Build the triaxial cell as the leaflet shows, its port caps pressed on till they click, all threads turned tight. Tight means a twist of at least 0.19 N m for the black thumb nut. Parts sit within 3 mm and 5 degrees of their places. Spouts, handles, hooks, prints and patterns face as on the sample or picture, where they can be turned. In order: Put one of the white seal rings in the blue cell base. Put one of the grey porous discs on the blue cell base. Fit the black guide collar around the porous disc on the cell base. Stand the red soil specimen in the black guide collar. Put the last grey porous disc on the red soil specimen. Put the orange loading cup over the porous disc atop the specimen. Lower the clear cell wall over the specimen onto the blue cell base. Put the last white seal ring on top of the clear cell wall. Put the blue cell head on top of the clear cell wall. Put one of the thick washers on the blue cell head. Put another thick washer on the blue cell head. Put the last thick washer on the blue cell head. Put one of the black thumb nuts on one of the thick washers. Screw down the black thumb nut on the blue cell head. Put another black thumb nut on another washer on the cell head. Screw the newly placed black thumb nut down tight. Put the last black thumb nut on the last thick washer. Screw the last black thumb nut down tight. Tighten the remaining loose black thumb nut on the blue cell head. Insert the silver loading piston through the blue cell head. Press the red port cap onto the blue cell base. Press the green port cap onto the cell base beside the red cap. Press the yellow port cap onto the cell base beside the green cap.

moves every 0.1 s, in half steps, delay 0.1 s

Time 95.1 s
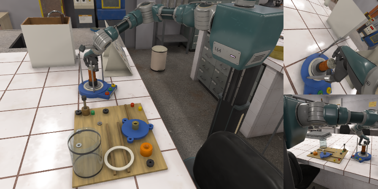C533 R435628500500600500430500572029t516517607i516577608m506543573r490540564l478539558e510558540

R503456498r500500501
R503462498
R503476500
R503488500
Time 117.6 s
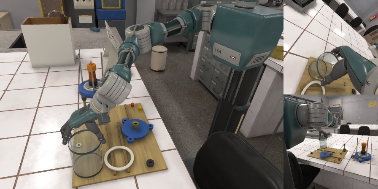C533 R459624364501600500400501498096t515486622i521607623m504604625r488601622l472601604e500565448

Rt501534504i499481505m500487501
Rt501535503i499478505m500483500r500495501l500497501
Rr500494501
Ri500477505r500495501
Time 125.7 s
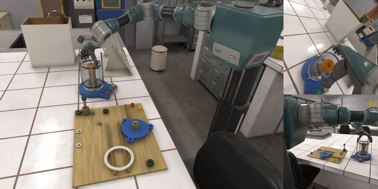C533 R434618498498600499430499572096t515481619i522616617m504613621r487613618l473603603e510555541

R503478500
R504464499
R504464499
R504472499l500501499
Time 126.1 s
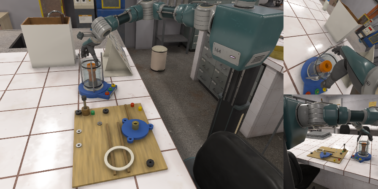C533 R434613499498600499430499572096t515481619i521612620m504613621r487613618l472610598e511554542

R502484499
hold
hold
hold
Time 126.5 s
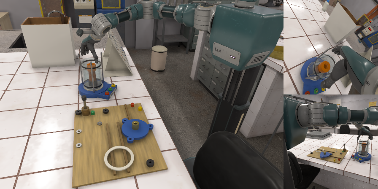C533 R434610499498600499430499572096t515481619i521612620m504613621r487613618l472608599e511554542

R504498499l500502499
Rt500501501i501499501r500498500
Rt500503502i502497502m501498501r500478502l500492504
Rt501505503i502495503m502496503r501441487l503461508
Rt501506503i502494503m502494504r502434462l506434486
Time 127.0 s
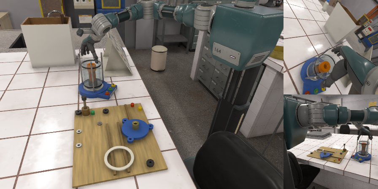C533 R434610499498600499430499572096t515482620i522611622m504612622r487599620l472604602e511554542

Rr503454448l506442460
Ri501498501r501483465l503471457
Rr501497487l501494476
Rr500500498l501500493
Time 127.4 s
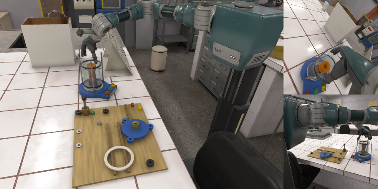C533 R434610499498600499430499572096t516488623i524606624m506607625r490540571l478539566e511554542

Rr501500498l501500498
R503492498t499508502i500497501m500496500r500500495l500500496
R505466496500498500500t499514501i500491501m500491500r500500496l500500497
R506442491500494500500t500516501i500489501m500489500
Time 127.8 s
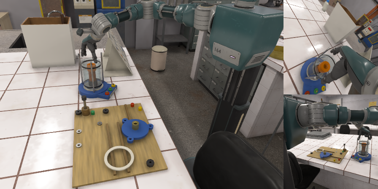C533 R434609499498600499430499572096t515491624i524604625m506604625r490540567l479539561e511554542

R514434475500484500500t500512500i500488500m500488500
R521442459500472500500t500511500i500489500m500488500
R525464451500466500500t500513500i500489500m500488500
R526490445500464500500t500513500i500488500m500488500
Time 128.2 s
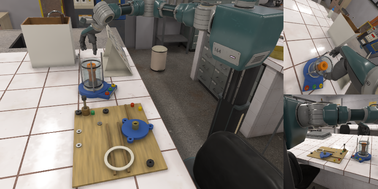C533 R437596492498600499420499560065t515508624i524588626m506589625r490540566l479539560e511551543

R525508444500462500500t500511500i500489500m500488500
R525516444500462500500t500509500i500488500m500488500
R528518444500462500500t500509500i500488500m500488500
R528518444500462500500t500499500i500499500m500499500e498496501
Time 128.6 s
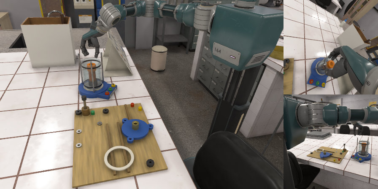C533 R442598480499600499406499535037t515522625i524574626m506574626r490540566l479539560e512552543

R528518444500462500500t501509498i499495499m500495498r500500498l500500498
R526518445500464500500t500501500i500496500m500496500r500501500l501500500
R527520447500464500500t500503500r500500501
R526518445500462500500t500501501i500497500m500497501r500500501l500500501
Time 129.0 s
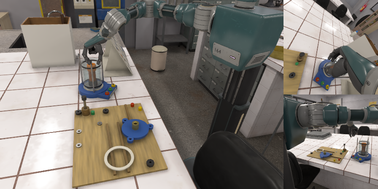C533 R447603468499600499400499508025t515527624i523568625m506568625r490540566l479539559e511552542

R526518445500462500500t501512497i499495498m500495498r500500499l500500499
R528520444500462500500t500501500i500499500m500499500r500500499l500501500
R528520444500464500500
R526518445500464500500r500500501
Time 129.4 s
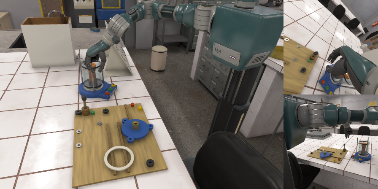C533 R453607456499600499402499479017t516532623i523564625m506565625r490540565l479539559e509553540

R526518445500462500500
R526518445498462501500l500499500
R526520445497462500500
R526520445500464500500
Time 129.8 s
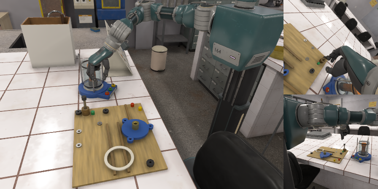C533 R458611444499600499412499452022t515528624i524565626m506565625r490540566l479539560e506555536

R526518445500464500500e484502475
R526520445500462500500
R526518445500462500500
R527520447500464500500
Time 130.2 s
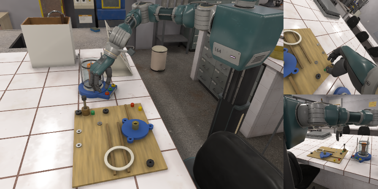C533 R463616432499600499429499430022t515528624i524565626m506565625r490540566l479539560e503556531

R527518447500464500500
R526520445500462500500
R526520445500462500500
R526518445500464500500
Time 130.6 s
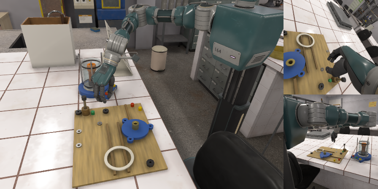C533 R468621420500600500451499413022t515528624i524565626m506565625r490540566l479539560e499559523

R528518444500464500500e482504456
R528518444500462500500
R526518445500462500500
R526520445500462500500
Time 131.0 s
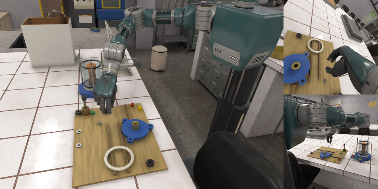C533 R473625408500600500478500403022t515528624i524565626m506565625r490540566l479539560e495560513

R526520445500462500500
R526520445500464500500
R526524445498464501500
R526534448498464501500
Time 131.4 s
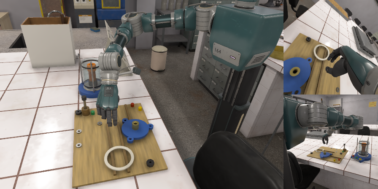C533 R478630396500600500505500400022t515528624i524565626m506565625r490540566l479539560e492565501

R522552453501466502500
R519566463501472502500e508540444
R513564478500484500500e509534463
R507550492
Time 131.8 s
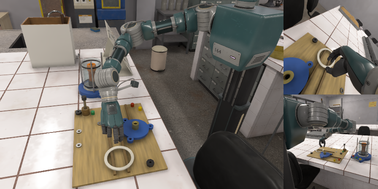C533 R483642387500600500528500404022t515528624i524565626m506566625r490540566l479539560e492573488

R504526499
hold
hold
hold
hold
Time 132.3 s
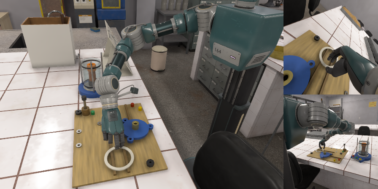C533 R483647386500600500529500404022t515528624i524565626m506566625r490540566l479539560e494576485

R499512498
R496524498
R497528500
R500524500501498502500
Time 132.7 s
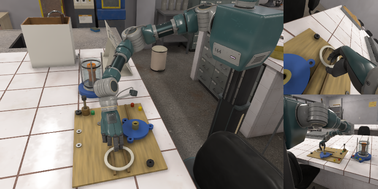C533 R482650386500600500529500404022t515528624i524565626m506566625r490540566l479539560e494578484

R502520499
R502518499
R503510500
hold
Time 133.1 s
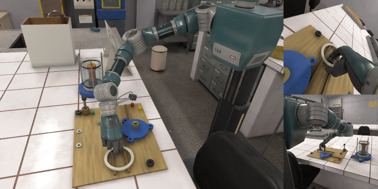C533 R481655386500600501529501404022t515528624i524565626m506566625r490540566l479539560e495580483

hold
Rt500503500i500497500m500497500
Rt500505500i500495500m500495500
Ri500494500m500495500
Rt500504500i500494500m500494500
